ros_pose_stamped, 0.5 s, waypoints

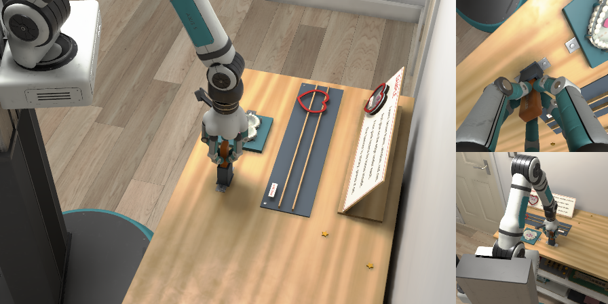R 462 -137 85, -1 0 -100, 94 -33 -1, 12, tips 0 -14 146, 16 -6 147, 8 11 145, -8 11 146, -18 -7 146. Base. Camera 409 -1326 1273, 4 71 -70, 100 -6 -1
pose: {position: {x: 0.4622, y: -0.1374, z: 0.0848}, orientation: {x: -0.817, y: -0.577, z: 0.006, w: 0.003}}
gripper: {position: 0.0117}
thumb: {thumb_x: 0.0000, thumb_y: -0.0138, thumb_z: 0.1457}
index: {index_x: 0.0163, index_y: -0.0059, index_z: 0.1467}
middle: {middle_x: 0.0083, middle_y: 0.0113, middle_z: 0.1454}
ring: {ring_x: -0.0079, ring_y: 0.0110, ring_z: 0.1463}
little: {little_x: -0.0184, little_y: -0.0069, little_z: 0.1457}
base: {forward: 0.0000, left: 0.0000, turn_left: 0.000}

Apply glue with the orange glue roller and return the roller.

pose: {position: {x: 0.4619, y: -0.1369, z: 0.0725}, orientation: {x: -0.817, y: -0.577, z: -0.001, w: 0.008}}
gripper: {position: 0.0204}
thumb: {thumb_x: 0.0000, thumb_y: 0.0174, thumb_z: 0.1198}
index: {index_x: -0.0256, index_y: 0.0014, index_z: 0.1116}
middle: {middle_x: 0.0063, middle_y: -0.0157, middle_z: 0.1294}
ring: {ring_x: -0.0048, ring_y: -0.0188, ring_z: 0.1283}
little: {little_x: 0.0216, little_y: -0.0006, little_z: 0.1117}
base: {forward: 0.0000, left: -0.0001, turn_left: 0.000}
